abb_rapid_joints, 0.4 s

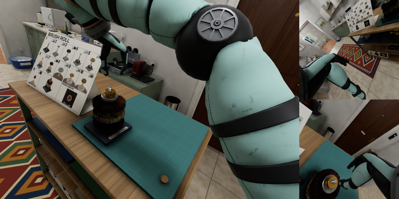R joints 150 35 -127 49 -122 142 -125, 629 -190 1099, 0 0 -100, 4 -100 0, 24, tips 12 14 105, 13 64 105, 6 36 62. L joints 13 102 67 127 160 -134 102, 343 319 1099, 0 0 -100, -100 0 0, 81, tips 13 10 103, 18 -89 104, 3 -90 105. Torso joints 115. Base. Head -33 14. Camera 241 -49 1241, 70 -53 -48, -52 -84 17
T_ROB_R: MoveAbsJ [149.5,34.8,-126.8,48.9,-122.4,141.9,-125.1], vmax, fine, tool0;
T_ROB_R: g_MoveTo 23.7;
T_ROB_R: Set_thumb [12.2,14.0,104.8];
T_ROB_R: Set_index [12.7,64.2,105.4];
T_ROB_R: Set_middle [5.5,36.4,61.9];
T_ROB_L: MoveAbsJ [13.4,102.1,67.5,127.0,160.2,-134.2,101.7], vmax, fine, tool0;
T_ROB_L: g_MoveTo 80.6;
T_ROB_L: Set_thumb [12.7,10.3,103.3];
T_ROB_L: Set_index [17.8,-89.0,104.3];
T_ROB_L: Set_middle [3.5,-89.5,105.3];
Set_torso [114.9];
Set_base [0.0,0.0,0.0];
Set_head [-33.2,13.7];

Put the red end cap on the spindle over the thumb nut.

T_ROB_R: MoveAbsJ [139.1,30.9,-122.0,38.8,-121.7,130.5,-124.1], vmax, fine, tool0;
T_ROB_R: g_MoveTo 24.3;
T_ROB_R: Set_thumb [12.4,14.0,104.9];
T_ROB_R: Set_index [12.7,64.4,105.4];
T_ROB_R: Set_middle [5.5,36.4,62.0];
T_ROB_L: MoveAbsJ [13.4,102.0,67.6,127.0,160.4,-134.4,101.9], vmax, fine, tool0;
Set_base [-0.1,0.0,0.0];
